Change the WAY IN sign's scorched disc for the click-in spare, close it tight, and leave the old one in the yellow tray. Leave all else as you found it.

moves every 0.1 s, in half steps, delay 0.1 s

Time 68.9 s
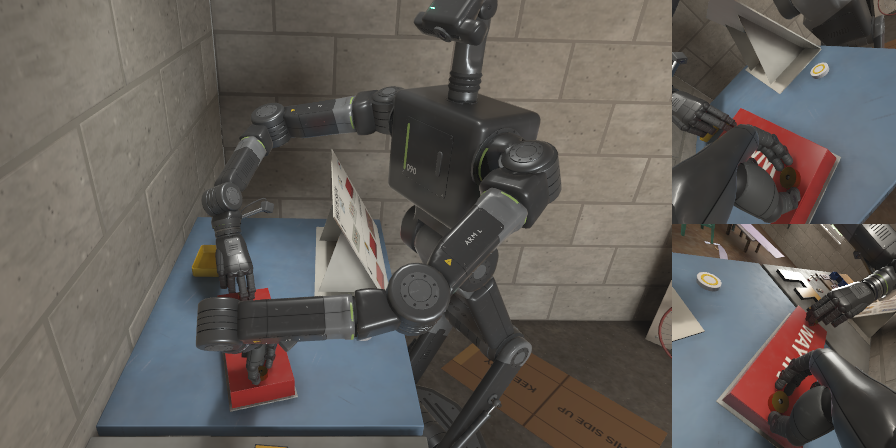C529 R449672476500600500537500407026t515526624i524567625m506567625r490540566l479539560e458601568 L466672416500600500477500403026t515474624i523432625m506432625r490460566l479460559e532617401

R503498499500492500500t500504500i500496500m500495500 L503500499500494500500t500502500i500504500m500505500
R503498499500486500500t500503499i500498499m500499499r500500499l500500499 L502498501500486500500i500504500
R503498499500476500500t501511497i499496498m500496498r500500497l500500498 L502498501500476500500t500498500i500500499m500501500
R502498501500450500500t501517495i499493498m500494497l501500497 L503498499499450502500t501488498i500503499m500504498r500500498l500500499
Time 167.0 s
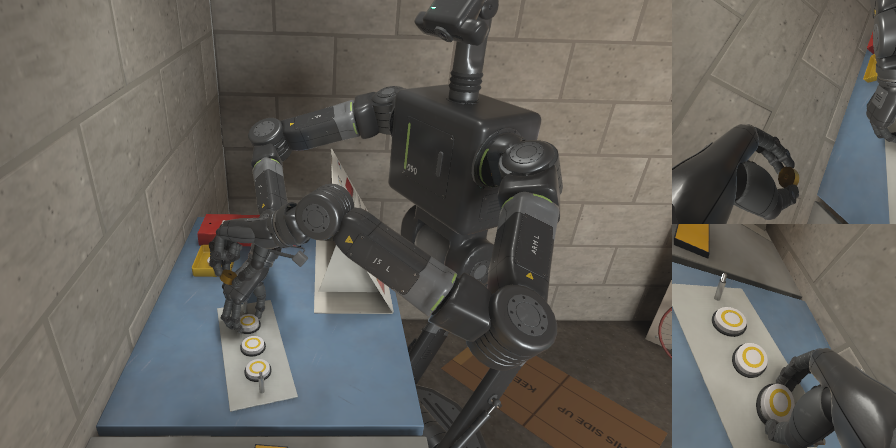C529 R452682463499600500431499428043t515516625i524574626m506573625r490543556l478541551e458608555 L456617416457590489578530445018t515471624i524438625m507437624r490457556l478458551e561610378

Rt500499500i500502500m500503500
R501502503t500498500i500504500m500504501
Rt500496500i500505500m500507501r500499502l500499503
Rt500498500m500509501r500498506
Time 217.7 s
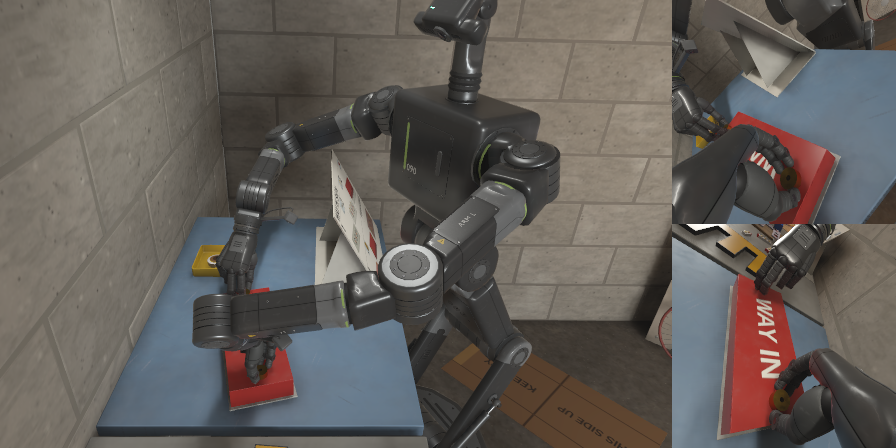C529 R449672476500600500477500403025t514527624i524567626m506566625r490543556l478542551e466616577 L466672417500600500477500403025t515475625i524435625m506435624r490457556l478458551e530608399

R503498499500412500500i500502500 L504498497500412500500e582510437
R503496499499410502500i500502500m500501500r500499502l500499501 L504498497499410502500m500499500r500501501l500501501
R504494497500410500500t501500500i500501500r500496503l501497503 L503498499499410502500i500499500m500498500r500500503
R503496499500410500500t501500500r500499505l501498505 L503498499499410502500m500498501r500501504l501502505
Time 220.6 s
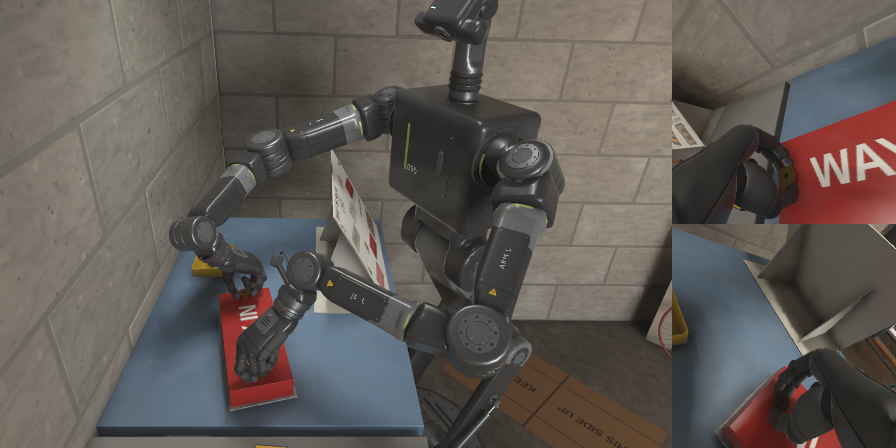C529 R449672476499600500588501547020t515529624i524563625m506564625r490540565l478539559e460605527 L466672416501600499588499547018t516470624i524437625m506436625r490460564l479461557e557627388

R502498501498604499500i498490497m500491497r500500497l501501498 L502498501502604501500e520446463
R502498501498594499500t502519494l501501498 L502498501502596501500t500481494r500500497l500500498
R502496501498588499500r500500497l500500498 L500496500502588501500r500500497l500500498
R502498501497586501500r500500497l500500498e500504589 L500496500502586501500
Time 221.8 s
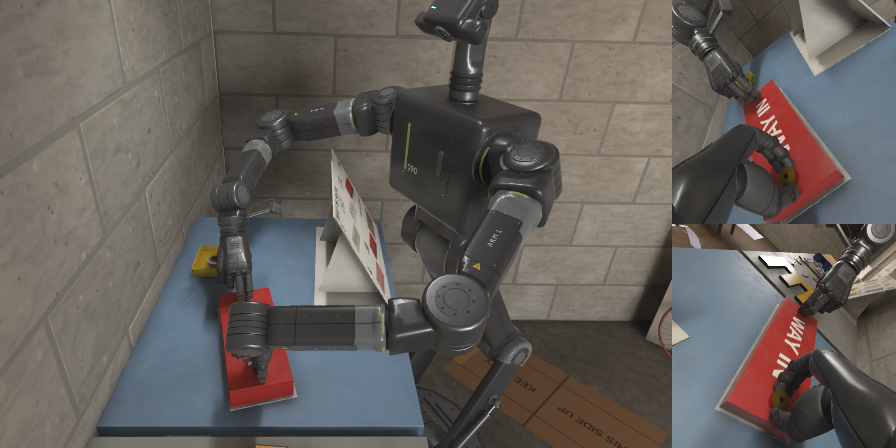C529 R449672476499600501514501401018t515530624i525563625m506564625r490542556l478542551e461606573 L466672416500600500515500401018t516469624i523437625m506436625r490458556l478459551e542613390

R502498501500580500500e533570515 L503496504498580499500
R500498500499554502500 L503496504498554499500
R500498500499526502500
Rt502516495i498492497m500493497
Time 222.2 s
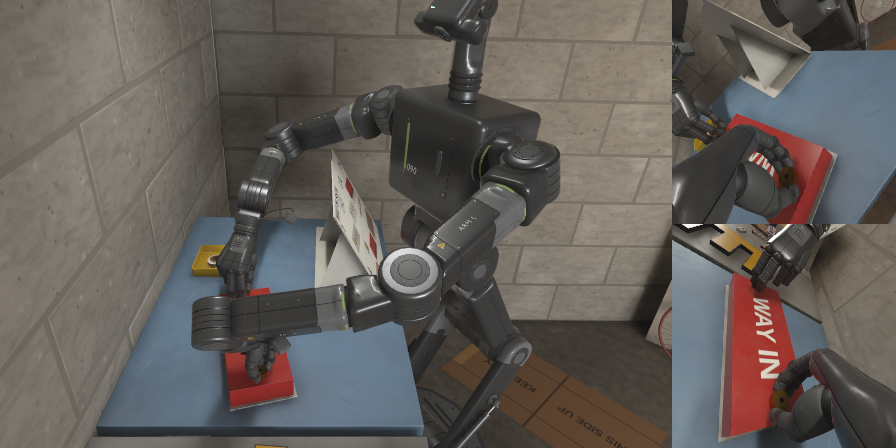C529 R449672476500600500465500406018t514531624i525563625m506564625r490542556l478542551e466616577 L466672416500600500466500406018t516470624i523437625m506436624r490457556l478459551e529610401

Rt502518494i497491497m500492497
Rt503519494i497490497m499491497
Rt501510497i499495498m500495498 Lt500490497i500504499m500505499
R499498502500498500500t500501500i501500500m501500500 Lt501500500i500501500m500501500
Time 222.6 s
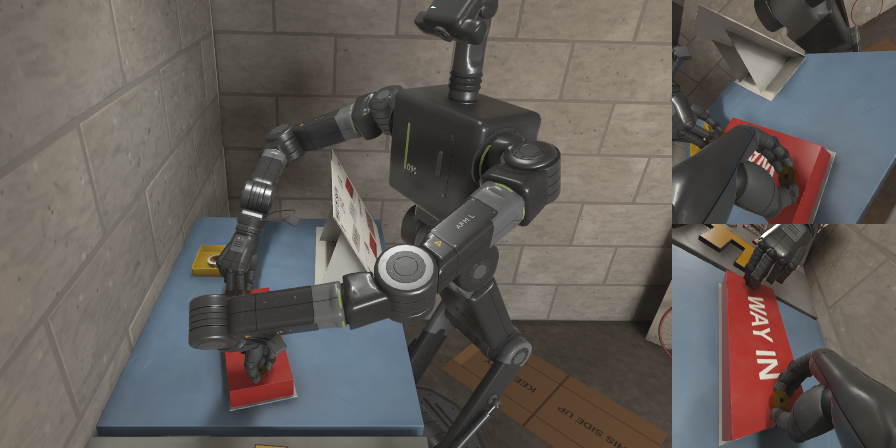C529 R449672476500600500463500407018t514530624i524563625m506564625r490542556l478542551e467616577 L466672416500600500464500407018t515470624i523437625m506436624r490457556l478459551e528609401

R499498502500496500500t500499500i501501500m501501500 L503498504500498500500t500501500i500499500m500499500
R502498501500494500500t500499500i500502500m500502500 L504498502500494500500t500501500i500498500m500498500
R502498501500476500500t499498500i500502500m500502500 L502498501498476499500t499501500i500497500m500497500e518500480
R502500501502448501500t499498500i500502500m500503500 L502498501498450499500t499501500i500497500m500497500
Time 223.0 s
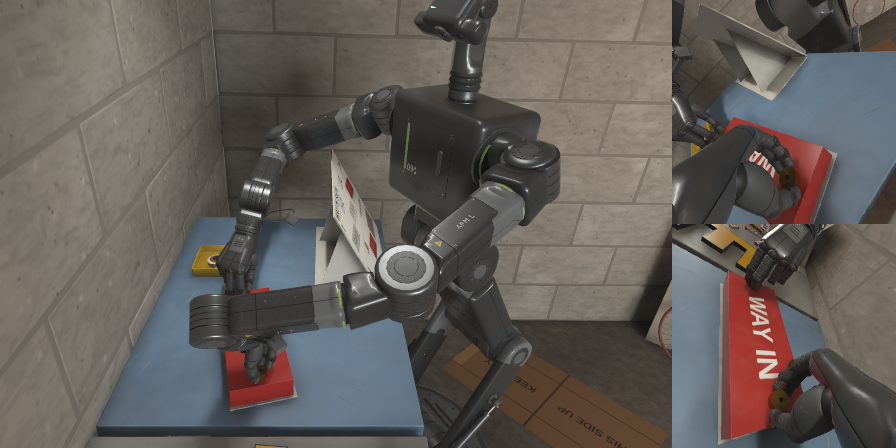C529 R449672476500600500465500406022t515528624i525565625m507565625r490542556l478542551e466616577 L466672416500600500465500406022t516473625i523436625m507435625r490457556l478459551e528610401

R502498501502428501500t499496500i500503500m500504500 L503498499500426500500t499502500
R503498499500418500500t500497500i500503500m500503500 L505498498502416501500t500502499
R503496499498412499500m500501500 L505500498500412500500m500499500e584512441
R504496497500408500500i499501500r500500503l501498502 L503498499499410502500i500499500r500501502l500501501
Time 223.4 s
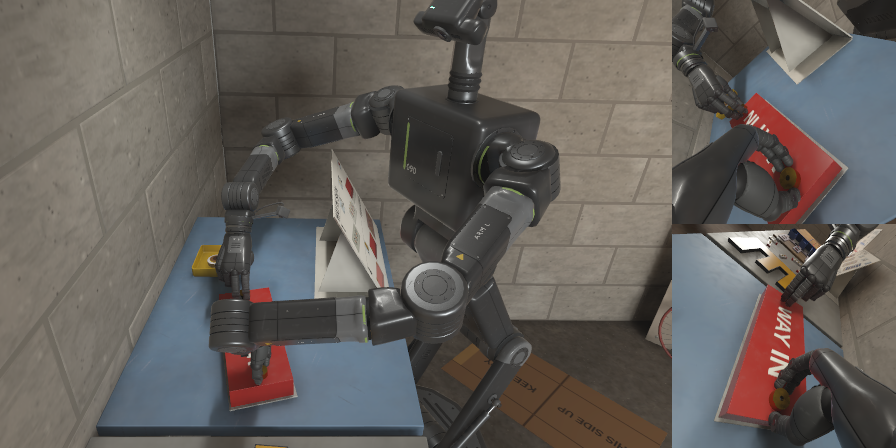C529 R449672477499600501506501400029t514525624i525568625m507569625r490542556l478542551e464612575 L466672416501600500507500400027t515475625i523433625m507432625r490457556l478459551e540612391

R503496499500406500500i499501500r500499504l501497503 L503498499499406502500t500501500i500498500m500499500r500502504l500501503
R503496499500404500500r500498507l500499504 L503498499501404503500m500499500r500501503
R503498499500404500500r500499504l500499503e486496413 L503498499501406503500r500501506l501501506
R501496498500406500500m500501500r500500504 L503498504502408501500i500499500m500499500r500501505l500500504e547518489
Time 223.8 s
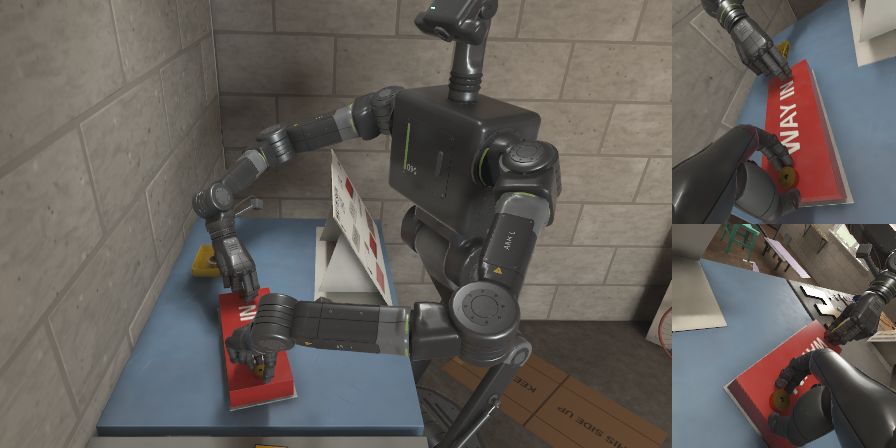C529 R449672476499600500564501423030t514524624i524569625m507569625r490541560l479539554e461613563 L466672416501600499565499424030t515476624i524432625m507431625r490458559l478460553e554613382

R502498501502408501500r500500502l500500502 L503498504500408500500r500500504l500500502e538552509
R502498501502404501500r500500502l500500502 L501498503500402500500r500500502l500500502e529588534
R502500501502396501500r500500502e502478396 L500498500499396502500r500500502e514590546
R501498503502390501500l501500502 L500498500499390502500
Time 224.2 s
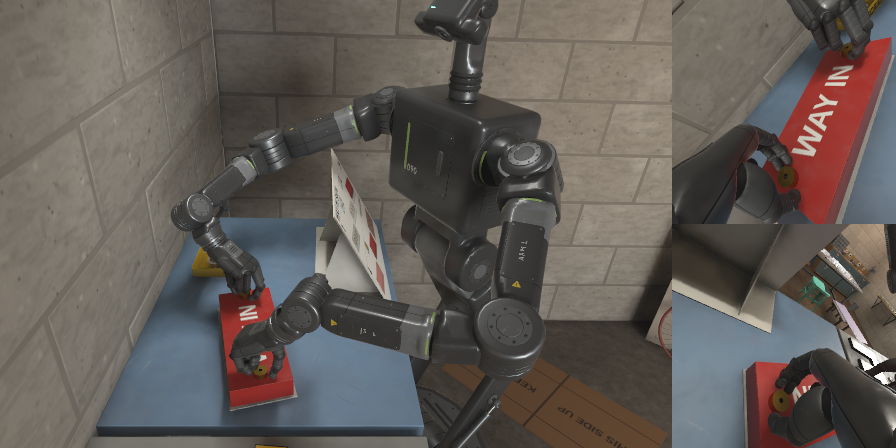C529 R449672476500600500597500477031t514524624i524570625m507570625r490541564l478539557e459611545 L467672416501600500597499476031t515476624i524431625m507430625r490459564l478460557e563621382

R501498503502386501500r500499501 L500498500498384499500l501500501
R501498503502384501500l501500502e514478419 L502498501498382499500r500501501
R499498502501388503500l500500501 L501498503498386499500
R499498502501422503500e505476462 L502498501498420499500l500501501
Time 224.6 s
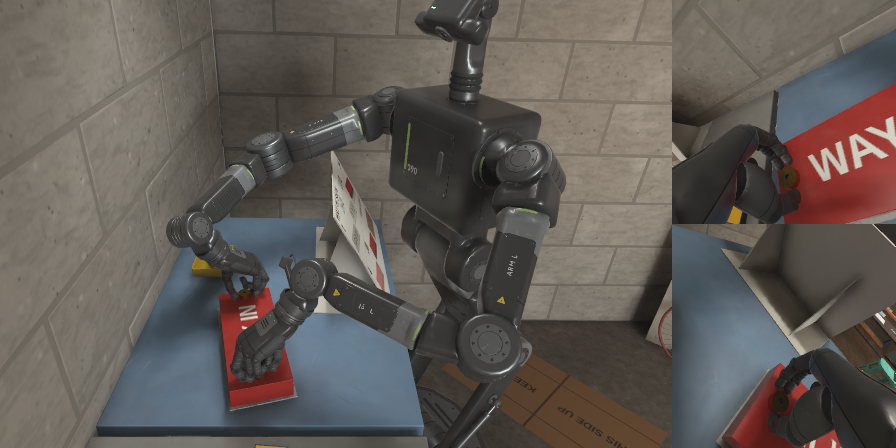C529 R449672476500600499586500550031t514524624i524570625m507570625r490540566l479539559e461607527 L466672416500600501587499550031t515477624i524431625m507430625r490459566l479460559e559633393

R501500503502464501500 L503498504
L504500502497490496500
hold
hold
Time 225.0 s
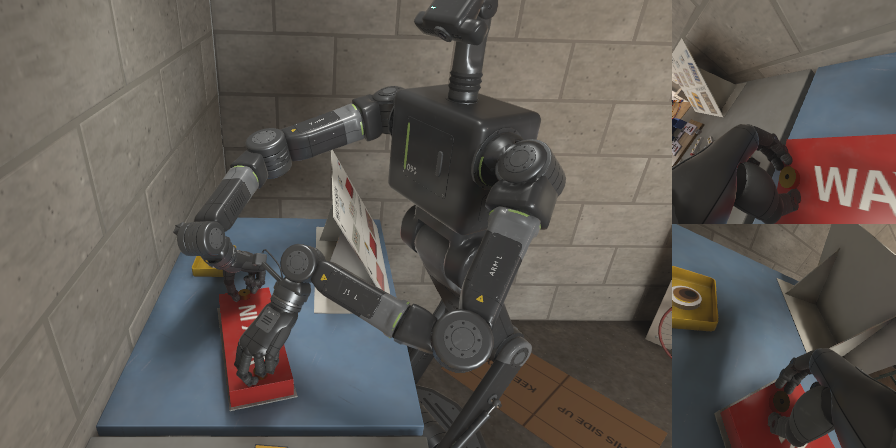C529 R449672476500600500564500577031t514524624i524570625m507570625r490540566l479539559e461604523 L466672416500600500564500577031t515477624i524431625m507430625r490460566l479461560e553637400

R502498501t501505500i500495500m500495500 L502498501500502500500t500496500i500503500m500504500
R502498501499502502500 L504498502500504500500
R502498501499504502500i500495500m500495500 L504498502500504500500i500503500m500504500
R502498501500508500500t500499500i500495500m500495500 L502498501500508500500t500497500i500503500m500504500
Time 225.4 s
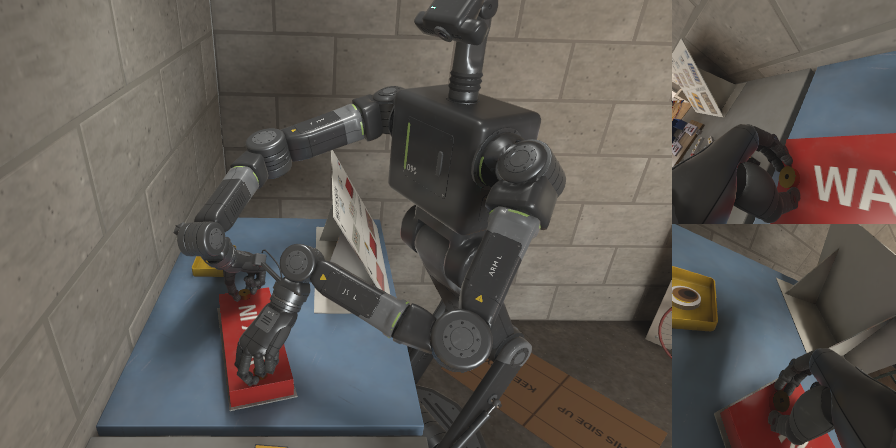C529 R449672476500600500565500576024t515527624i524566625m507567625r490540566l479539559e461604523 L466672416500600500565500576026t515474624i524433625m507433625r490460566l479461560e553637400

R504498502500514500500t500504499i499498500m500498500 L501498503500514500500t500497500i500503500m500504500
R502498501500526500500t501513497i499495499m499495498r500501498l500500498 L501498503500526500500i500503500
R501498503500558500500t502521493i498493497m499493496r500500497l501500497 L501498503500558500500i499500500m500501500
R501498503500590500500t503521493i499492497m499492496r500500497e490512543 L501498503500590500500t500492498i499503499m500504498r500499498l500499498e547466443
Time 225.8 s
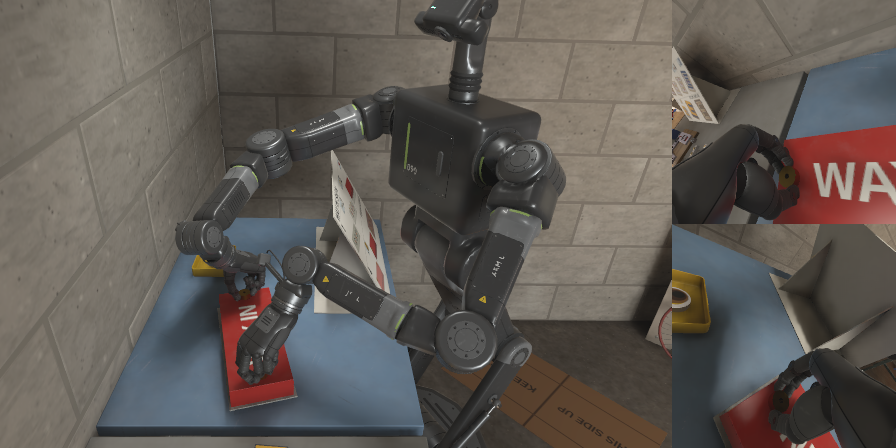C529 R449672476499600500572501569021t515528624i524564626m507564625r490540566l478539559e461604524 L466672416501600500572500570021t516472624i524435625m507436625r490460566l479461560e554636398

R503498504500610500500t503522493i499490497m500490496r500500497l501501497 L504498502500610500500t501485495i499506498m499507497r500500497l501500497
R504498502498612499500r500500497 L504498502502612501500t501481493i499509497m499509496r500500497l501499497
R504498502497606501500r500500497l500500498e488516594 L503498504502606501500r500500497l501499497e519444456
R504498502497600501500t503521493i498490497r500500497l500500498 L501496503502598501500t501482494i499511497m500510496r500500497
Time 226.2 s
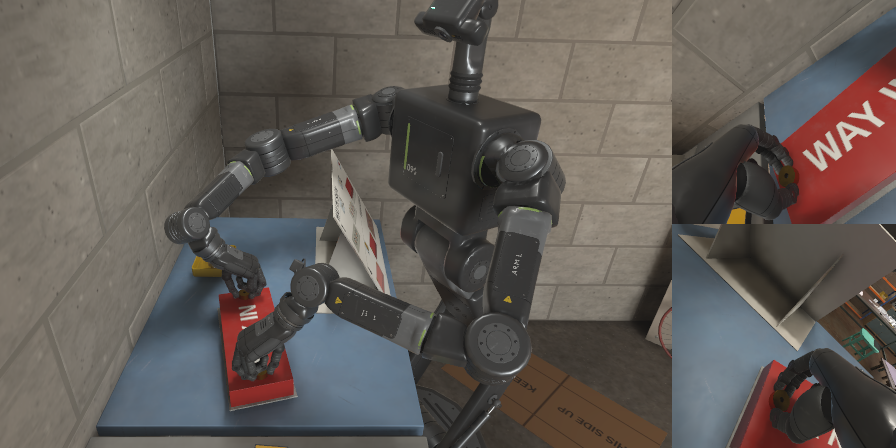C529 R449672476499600501599501510019t514530624i524563625m507564625r490540561l479540555e459607535 L467672416501600499599499510018t516469623i523435625m506437625r490460564l479461557e563628387

R504498502498596499500 L501496503502596501500r500500497l500500498
R502498501498596499500r500501497l500501498 L501496503502596501500r500500497l500500498
R502498501498596499500e507502592 L501496503503596499500
R502498501497600501500 L503496504503600499500i499509497r500499497l500499498
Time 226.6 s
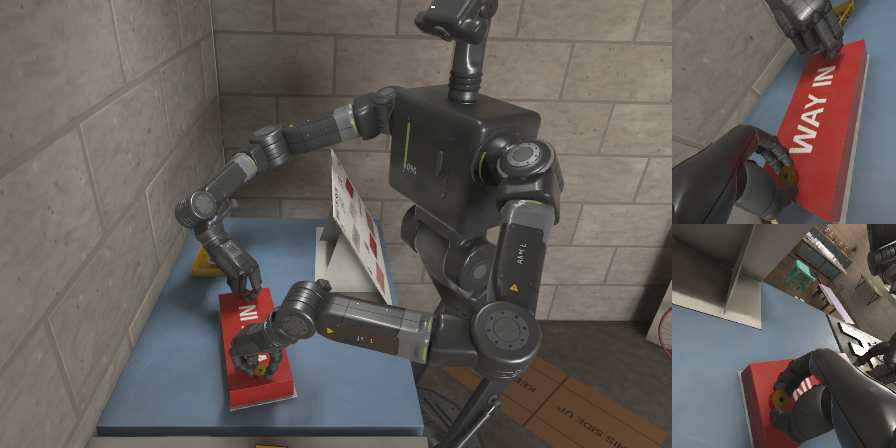C529 R449672476499600501584501446019t515530624i524563625m507563625r490540558l479540553e459610554 L466672416501600499585499447018t515470623i523436625m506438624r490460560l479460554e561620383

R502498501497602501500r499501499l500501499 L503496504502604501500
R502498501497596501500 L503496504502598501500
R502498501498590499500 L503496504502592501500m500509497r499499499l500499498
R502498501498586499500r500501499e511500538 L503496504500586500500
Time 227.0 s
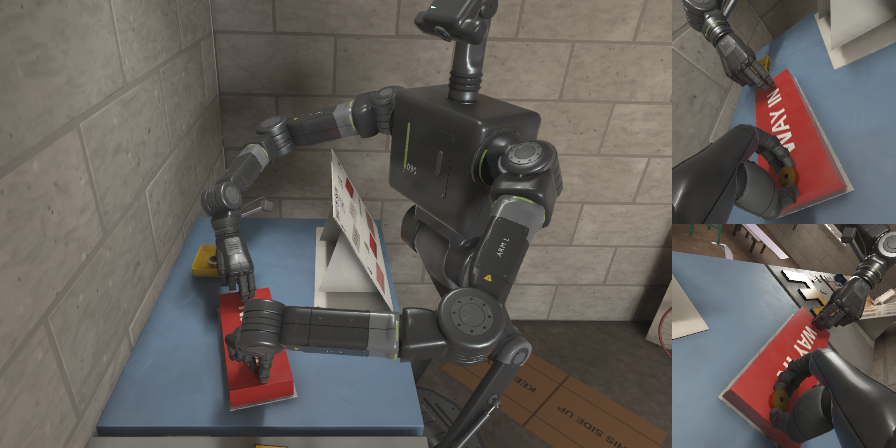C529 R449672476499600501533501405019t515530624i524563625m507563625r490542557l478541552e461609570 L466672416500600500533500406018t515470624i524436625m506438625r490459557l479459552e547618389

R504498500500584500500e521534528 L503496504500586500500
R503498499500582500500e534568516 L504496502498584499500t501481494r500499499e415460561
R500498500497562501500 L504496502498562499500
R500498500497534501500 L504496502498530499500
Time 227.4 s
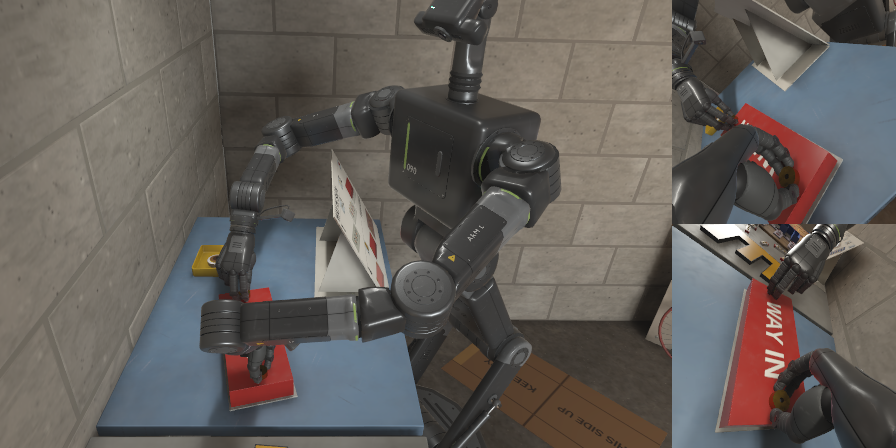C529 R449672476500600501477501403019t514530624i524563625m507563625r490542556l478542551e465614577 L466672416500600501476501403018t516470624i524437624m506438625r490458557l478458551e532613399

hold
R501498498502502501500
hold
hold
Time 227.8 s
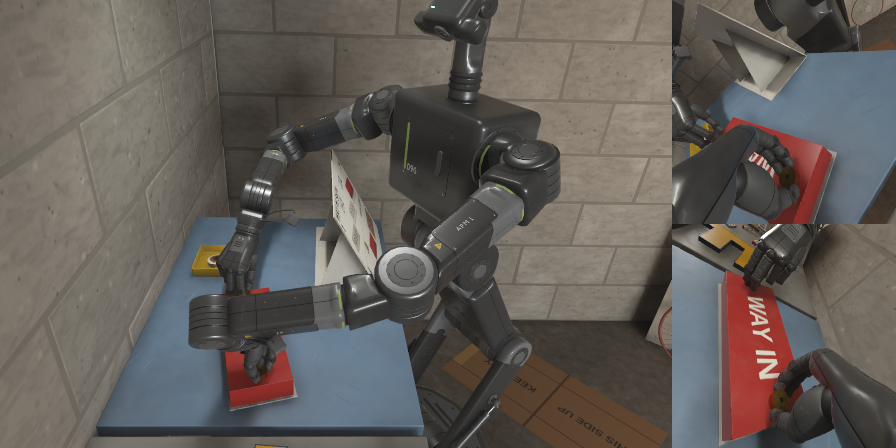C529 R449672476500600499463499407019t514530624i524563625m507563625r490542556l478542551e467617577 L466672416500600500464500407018t516471624i524437624m506439625r490458556l478458551e528611402

R500498500500498500500t502514496i499493498m499494498 Lt500487497i499505499m500505498
Rt501503499i500498499m500499499 Lt500497500i500501500m500501500
R500498500500496500500t500499500i500501500m500501500 L504498502500496500500t500501500i500499500m500499500
R502498501502488501500t500499500i500502500m500502500 L504498502500488500500t500501500i500498500m500498500
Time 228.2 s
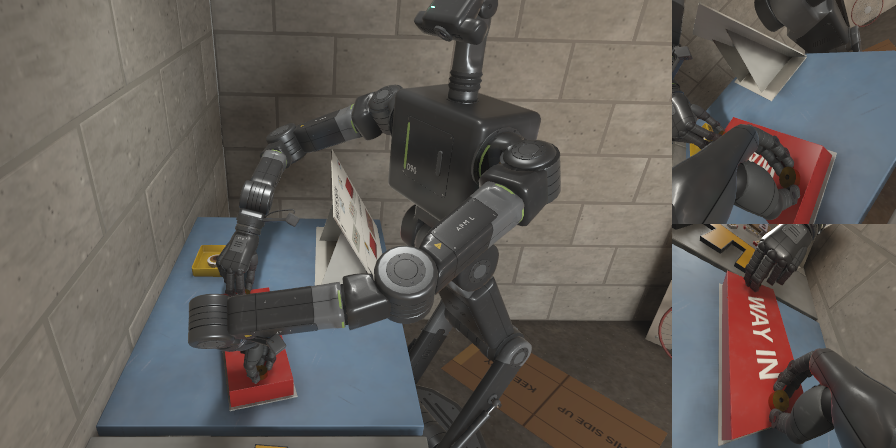C529 R449672476500600499464499407021t515528624i525563625m506564625r490542556l478542551e467617577 L466672416500600500464500407020t516472625i524436625m506438625r490458556l478458551e528611402

R502498501502462501500t500499500i500502500m500502500 L504498500498462499500t500501500i500498500m500498500
R502498501503434499500t500498500i500502500m500503500 L503498499498434499500t500501499i500497500m500497500
R500498500501418498500t500496500i500504500m500504500 L504498497500416500500t500502499m500497500
R504498497500412500500t500497500 L504498497499412502500i500499500e585522439
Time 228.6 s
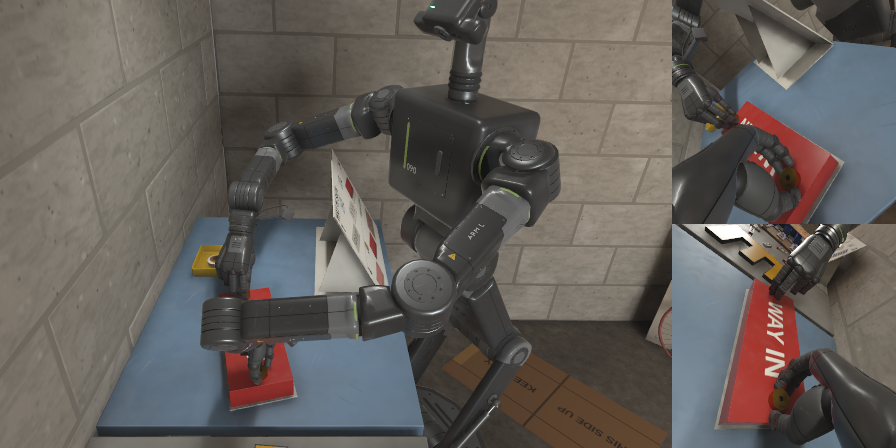C529 R449672476500600501493501400026t515526624i525567625m506567625r490542556l478542551e465614576 L466672416501600499493500400026t516475624i524433625m506435625r490458556l478458551e534613397

R504496497498410499500 L505498498499410502500
R503496499500406500500i499502500r500499502l500499501 L504500500499406502500i500499500m500497500r500500503l500501503
R502496501500402500500 L502498501501402503500i500498500m500497500r500501504
R503498499500398500500r500499504l501497503 L502498501501398503500r500503504l501502506
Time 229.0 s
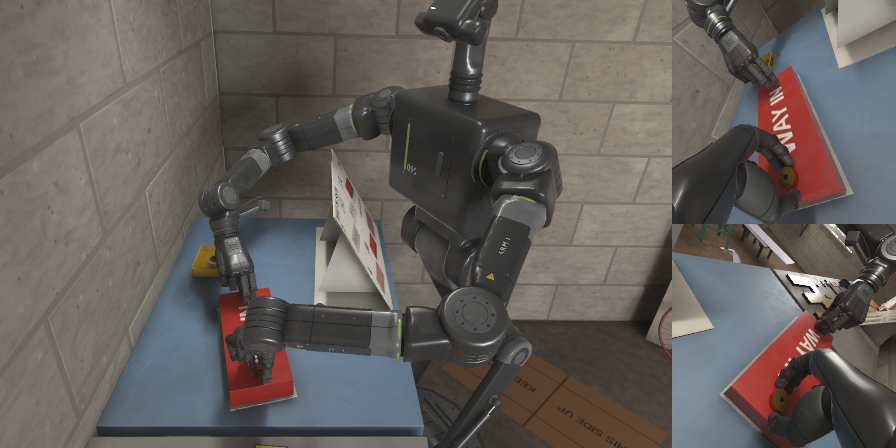C529 R449672476499600501552501414031t515524624i524570625m506569625r490542557l478541552e462614568 L467672416501600499552498415029t516476624i524432625m506432625r490458558l478459552e550617386

R503498499500398500500i500499500l501499505e487492402 L502498501502400501500t499500501r500501505l500501503e559524489
R502498501500400500500i500499500r500499506l500500504 L503498504502400501500i500499501m501499500e547556514
R502498501502396501500l500500503e494474394 L501498503499398502500r500500504l500500502e531588544
R502500501502392501500r500500504 L502498501497392501500r500500502
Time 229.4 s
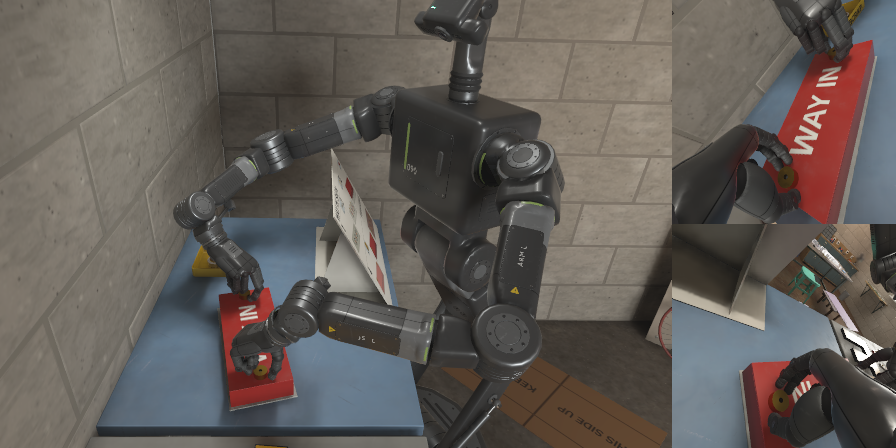C529 R449672476500600499594500466031t515524624i524569625m506569625r490540563l478540557e460613550 L467672416501600500594499466031t515476624i524430625m506431625r490459563l478460556e562622383

R502498501502386501500r500500502l500500502 L500498500497386501500r500500502e491570559
R501498503502384501500r500500502 L500496500499382502500l500500502
R501498503501382503500l501500502e511474417 L501498503500380500500r500500501
R501500503503386504500e508462439 L502498501498384499500l501500501
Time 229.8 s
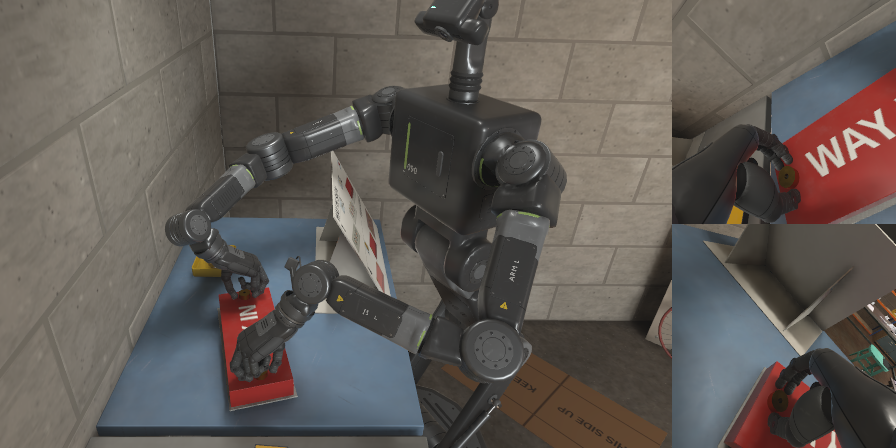C529 R449672476500600499591500541031t515524624i524569625m506569625r490540566l478539559e460609531 L466672416500600501591500541031t515476625i524430626m507430625r490460565l478460559e562637394

R498498504504422502500 L501498503496420498500
R499498502502464501500 L503498504496462498500l501501501
R501498503
hold
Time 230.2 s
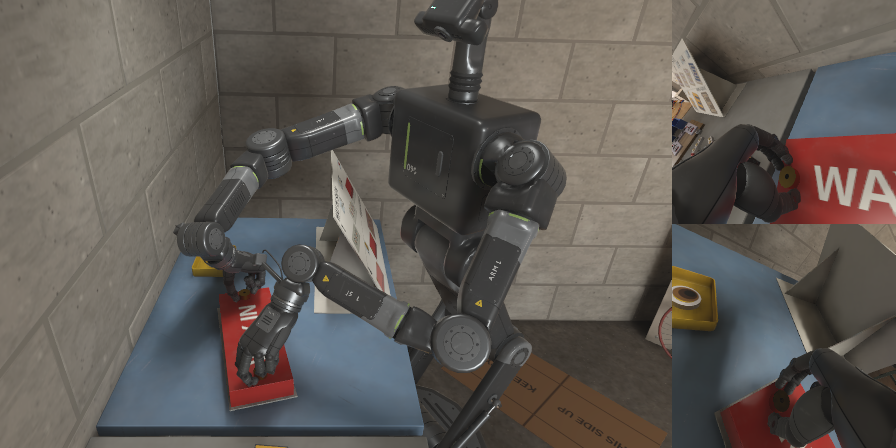C529 R449672476500600500564500577031t515524624i524569625m506569625r490540566l479539560e461604522 L466672416500600500564500577031t515476625i524430626m507430625r490460566l479461560e554642405

hold
hold
Rt500502500i500498500m500498500 Lt500497500i500504500m500502500
R502498501500502500500t500504500i500495500m500496500 L500498500500502500500t500494500i500506500m500505500
R502498501500504500500t500504500m500496500 L500498500500506500500i500507500
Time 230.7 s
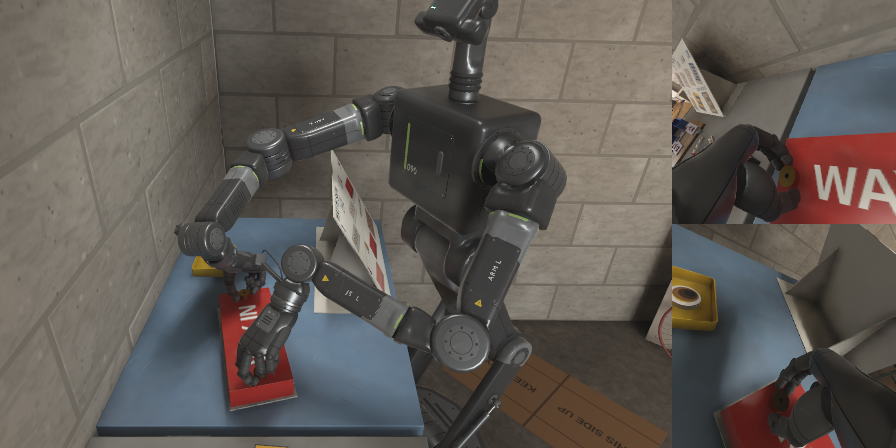C529 R449672476500600500565500576029t515525624i524568625m506568625r490540566l479539560e461604523 L467672416500600500564500577028t515475625i524432626m507431625r490460566l479461560e554642405

R502498501500508500500t500504500i500495500m500496500 L502498501500508500500t500495500i500505500m500505500
R502498501500514500500t500504500i500496500m500495500 L502498501500514500500t500498499i500502499m499500500
R502498501500526500500t501500500i500499500m499500500 L502498501500526500500t501492498i499504499m499503499r500500499l500500499
R502500501500558500500t501507498i499496498m500497498r500500499l500500499e496508520 L502498501500558500500t501485495i498508497m499506497r500500497l500500497
